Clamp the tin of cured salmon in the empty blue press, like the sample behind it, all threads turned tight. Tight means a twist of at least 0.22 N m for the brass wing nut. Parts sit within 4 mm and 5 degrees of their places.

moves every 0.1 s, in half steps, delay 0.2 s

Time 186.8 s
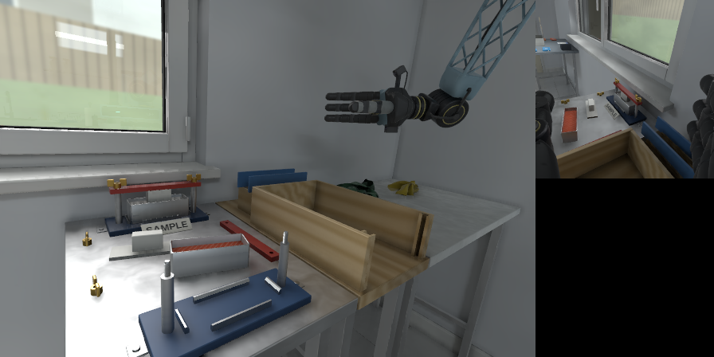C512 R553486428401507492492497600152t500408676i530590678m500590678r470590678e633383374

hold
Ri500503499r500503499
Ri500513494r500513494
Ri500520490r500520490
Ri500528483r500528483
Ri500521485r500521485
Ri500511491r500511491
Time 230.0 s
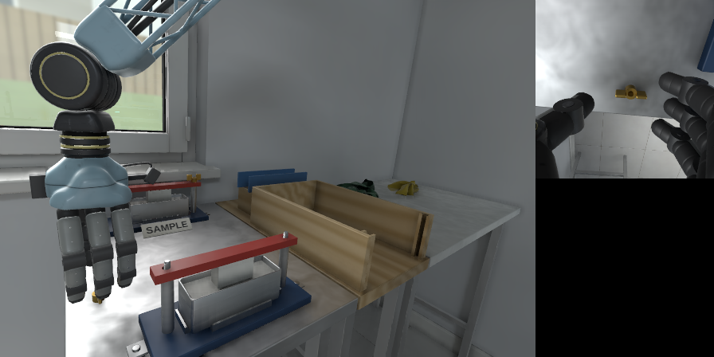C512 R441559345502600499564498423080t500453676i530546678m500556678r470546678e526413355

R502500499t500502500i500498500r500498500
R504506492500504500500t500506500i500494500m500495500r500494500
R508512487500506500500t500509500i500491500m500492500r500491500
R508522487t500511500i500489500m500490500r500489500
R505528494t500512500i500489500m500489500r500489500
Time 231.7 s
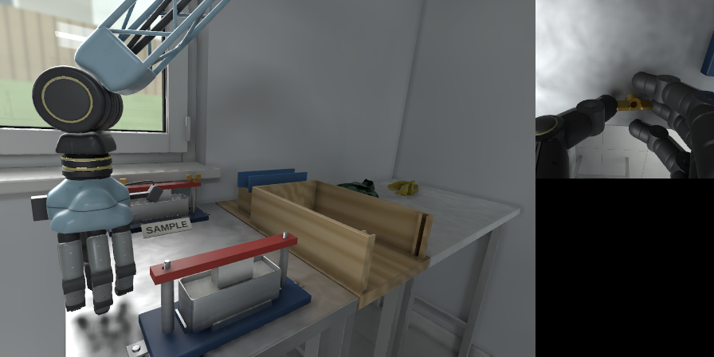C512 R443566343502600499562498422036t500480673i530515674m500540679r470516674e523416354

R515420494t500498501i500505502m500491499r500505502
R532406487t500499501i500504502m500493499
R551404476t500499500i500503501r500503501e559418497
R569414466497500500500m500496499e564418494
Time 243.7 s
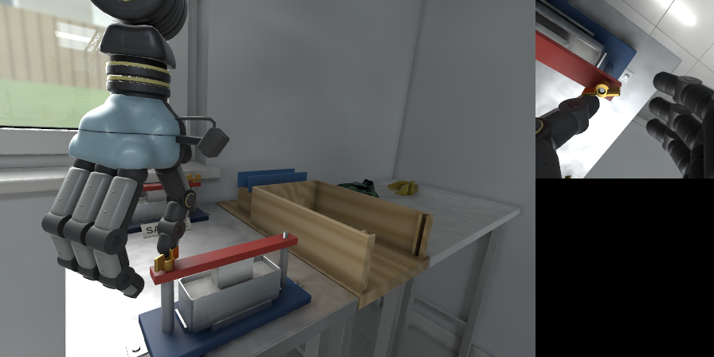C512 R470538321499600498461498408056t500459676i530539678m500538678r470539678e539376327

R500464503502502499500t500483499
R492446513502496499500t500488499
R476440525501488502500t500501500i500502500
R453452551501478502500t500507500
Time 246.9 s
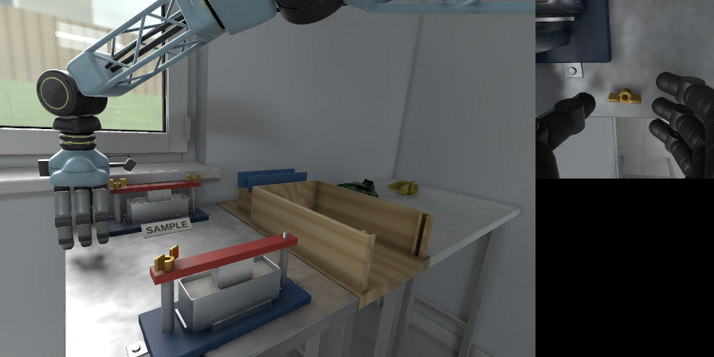C512 R410562385497600506553507415060t500456676i530540678m500540678r470540678e514444356

R500510500t500503500i500498500m500498500r500498500
R500504500t500512497i500494499m500494499r500494499
Rt500522493i500490497m500488497r500490497
Rt500528490i500485496m500484495r500485496
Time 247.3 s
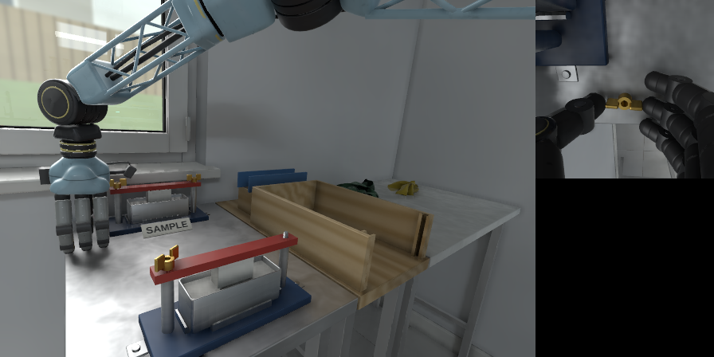C512 R410565385497600506553507415041t500466676i530530678m500531678r470530678e513446355

Rt500523491i500489497m500482495r500490497
Rt500518494i500493499m500480495r500494499
Rt500511497i500499501m500480496r500499501
R502492499t500505500i500504502m500483497r500503502
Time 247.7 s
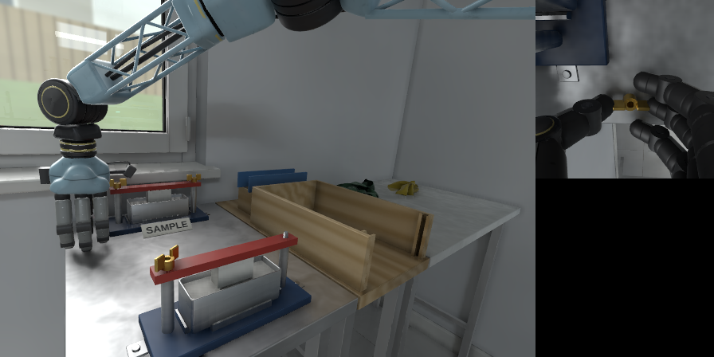C512 R410565385497600506553507415036t500477673i530517674m500535679r470517674e513446355

R502474499t500501500i500506502m500485497r500506502e506484505
R508446497500504500500t500500501i500507502m500487498r500506502e515458507
R521418495500514500500t500500501m500489498r500505501e525428507
R541406488500526500500t500501500i500504501r500504501
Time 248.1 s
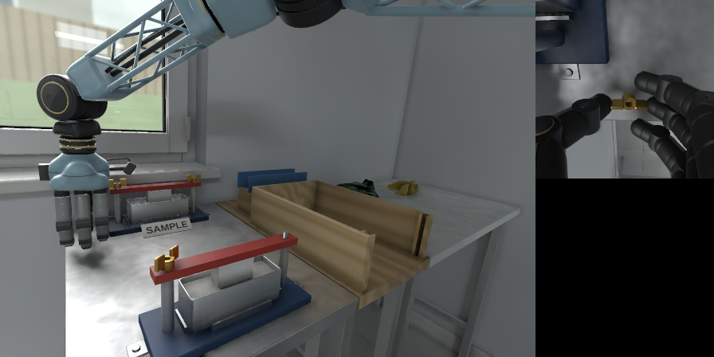C512 R411562385497600506553507415037t500473675i530520676m500534679r470520676e514445356

R563412482500538500500t500501500i500503501m500492499r500503501
R581424476500550500500t500501500i500503501r500503501
R594436473500558500500t500501499m500494498
R602448471499564498500
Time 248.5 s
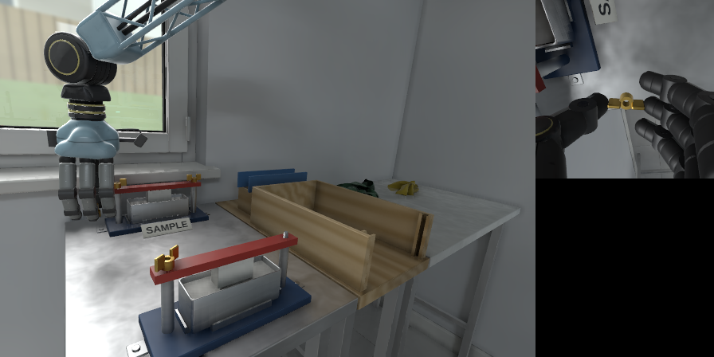C512 R420545382497600507534508406038t500470676i530524678m500531679r470525678e521426357

R608460470497566500500i500501500m500495499r500501500
R612468467497566500500m500494499
R612472467499566498500t500506498i500499499m500493498r500499499
R612478467499568498500t500509498i500497499m500491498r500497499
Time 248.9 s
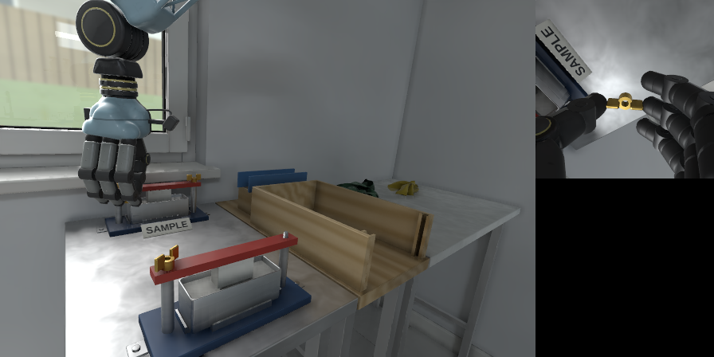C512 R441535376499600508491508401039t500468676i530526678m500530679r470526678e532402353

R612482467499568498500t500510497i500496499r500496499
R614486468499568498500t500511497m500490497
R614488468499566498500t500509498m500490498
R613492466499566498500t500506499i500500499m500491498r500501500
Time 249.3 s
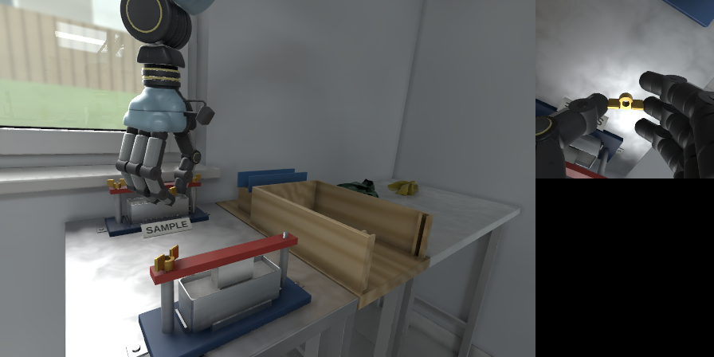C512 R463531369502600507446507416037t500470675i530523677m500531679r470524677e541385344

R614494468499566498500t500504499i500501500m500491498
R614496468500566500500t500502500i500502501m500492498r500502501
R616500467500564500500t500502500i500503501r500502501
R613502466499560498500t500502500
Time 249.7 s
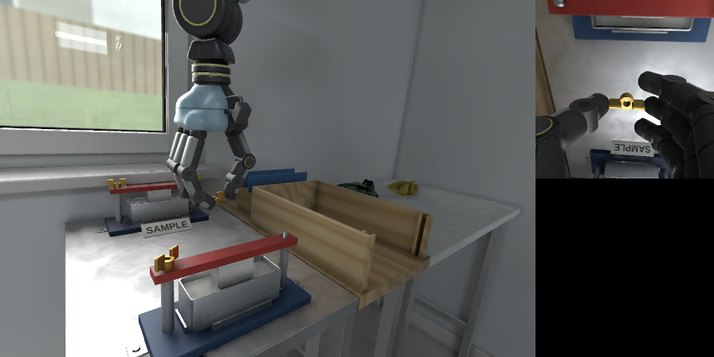C512 R483530363505600506417507444038t500471676i530523677m500532679r470523677e550372335

R608502470499554498500t500502499m500493498
R595502474499544498500t500502499i500501500r500502500
R572502481499528498500t500502499i500501500m500494498
R545502488499514498500t500504499m500493498r500501500
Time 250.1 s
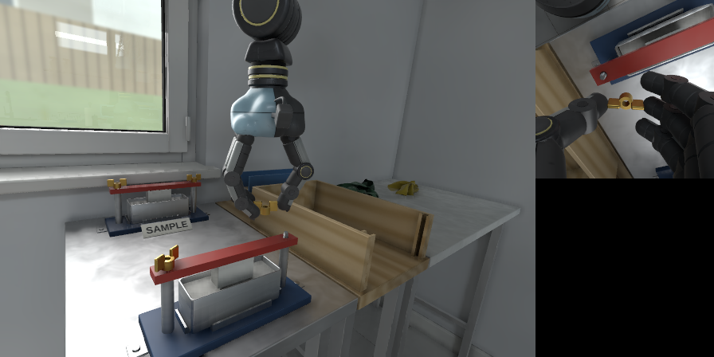C512 R509530356506600503401506488038t500469676i530525678m500531679r470525678e558363327

R521502495t500507498i500498499m500492498r500498499
Rt500511497i500496499m500490498r500496499
Rt500512497r500496499
Rt500510497m500489497
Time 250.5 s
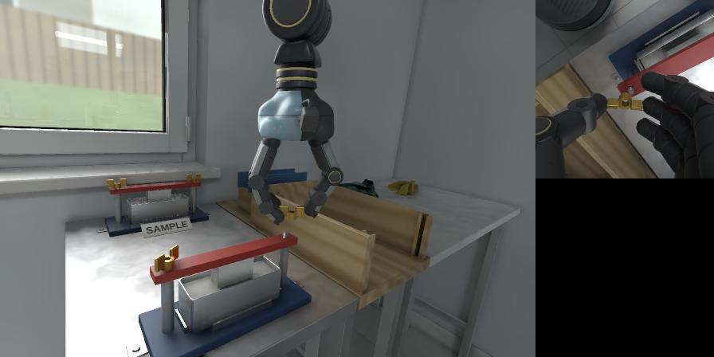C512 R517530353506600502400506497038t500469676i530525677m500530678r470526677e562360324

R498500501t500507498m500490497r500499500
R497508502501500502500t500504499i500501500m500491497r500501500
R493518505501500504500t500502500i500502501m500491498r500502501
R495526503499500506500i500503501m500492498
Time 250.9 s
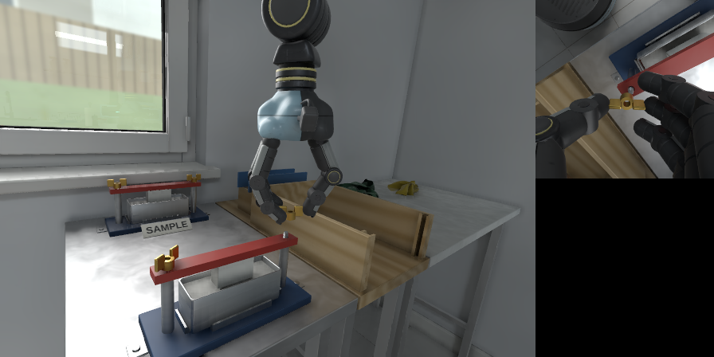C512 R517530354507600502400507497037t500471675i530522677m500532679r470523677e561361324

R497528502r500502501
R498524501t500502499
R497514500m500493499r500502500
R500508500i500501500
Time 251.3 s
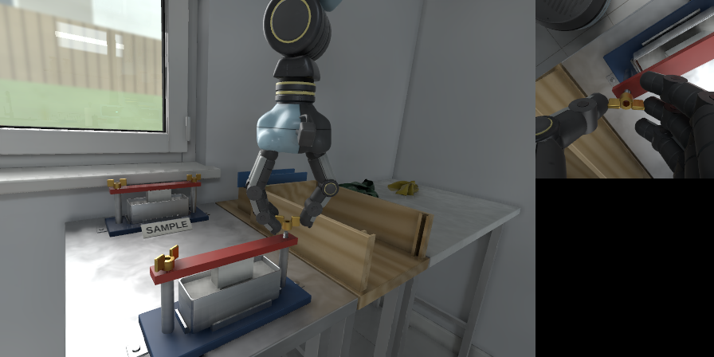C512 R516536354504600502400504497038t500470676i530525678m500531679r470525678e559363327

R502506503501500502500t500504499m500492498r500500499
R501508502t500506499i500499500m500491498r500498500
R500510500t500508498i500497499m500490497r500497499
R500506500500510500500t500509498
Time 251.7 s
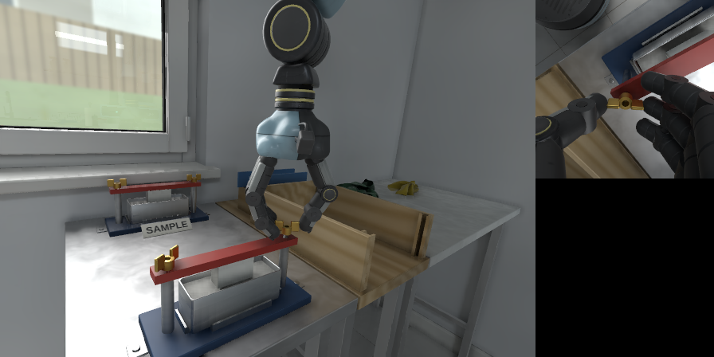C512 R516538355503600502400503497038t500469676i530526678m500530679r470525677e557364328

R500504500500522500500t500508498m500492498
R500504500500532500500
R499504498500536500500t500507498m500491498
R499504498500536500500
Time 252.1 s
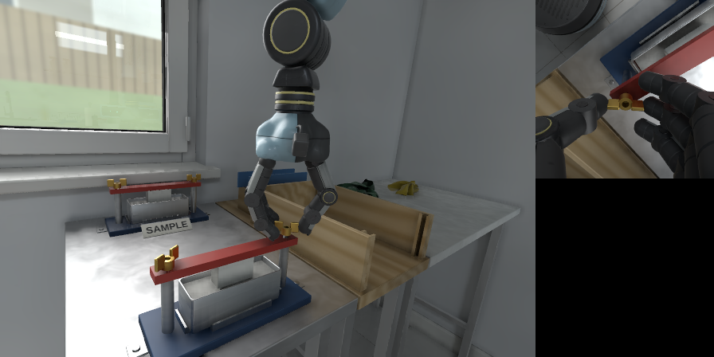C512 R516538355503600502400503507037t500470676i530523677m500530678r470523677e556365328

R500504500500532500500m500490498
R500504500500520500500
hold
Rt500508498
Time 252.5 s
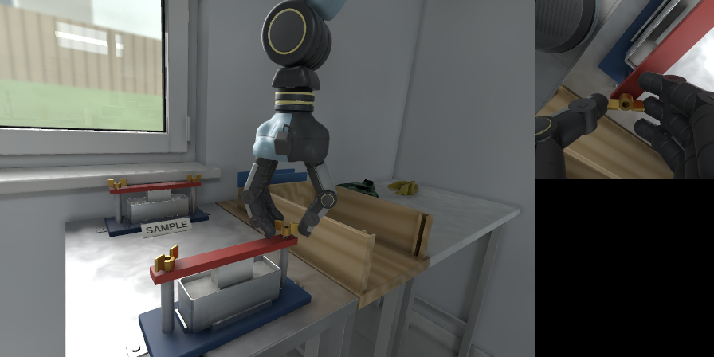C512 R516538354504600501405503530037t500470676i530523677m500530678r470523677e555365326

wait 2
R500502500t500504499m500494499
R500500500t500501500m500499500
Rt500499500i500501500m500501500r500501500
hold
Rt500499500i500502500m500501500r500502500
R498500501t500499500i500502500r500502500
R497496517t500495500i500505500m500504500r500505500
R492494533t500490500i500511501m500507500r500511501
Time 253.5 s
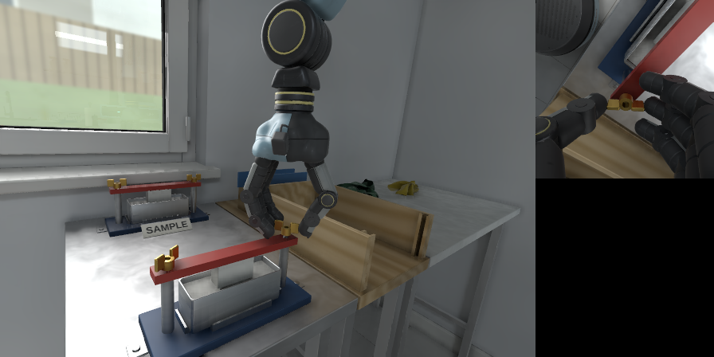C512 R516538354504600501405503531041t500468676i530524677m500532678r470524677e554365326

R482494537t500489500i500512501r500512501
R475498527t500492500
R478500513t500498500i500505501m500501500
R486502500t500501500
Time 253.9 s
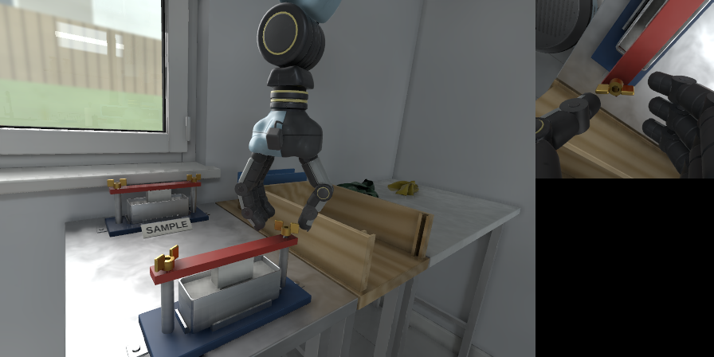C512 R513537360504600501405503531056t500459676i530535678m500538679r470535678e555366328

R495500476r500501500
R498500455i500501500
R484500450t500501500
R468500462
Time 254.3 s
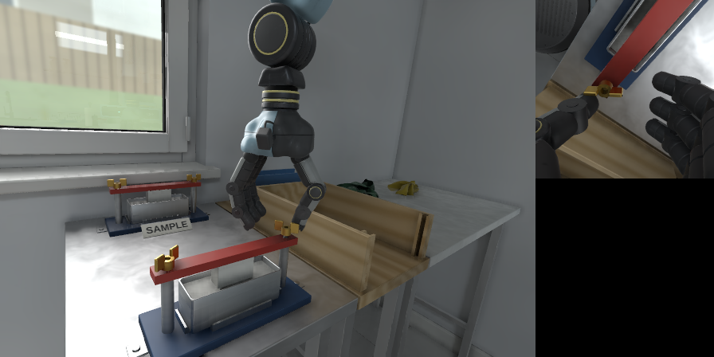C512 R511537359504600501405503531057t500459676i530538678m500539679r470538678e553367328

R455500485
R453502506t500502500
R462502529
R477500543t500504500
